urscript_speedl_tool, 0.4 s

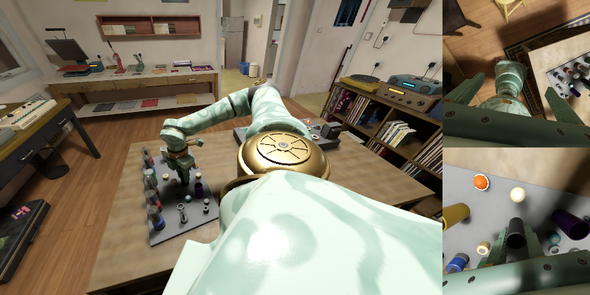R -149 489 427, -1 100 0, 76 1 -65, 29. L -346 169 21, 0 100 0, 31 0 95, 110. Base. Head -72 39. Camera 546, 0 62 78, 100 0 0

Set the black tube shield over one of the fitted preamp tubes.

speedl(in_tool([0.027, 0.007, -0.074, 0.00, 0.00, 0.00]), a=5) # right
rq_move(255) # right
speedl(in_tool([0.000, 0.000, 0.000, 0.00, 0.00, 0.00]), a=5) # left
rq_move(0) # left
set_base([0.000, 0.000, 0.000])
set_head([0.00, 0.00])
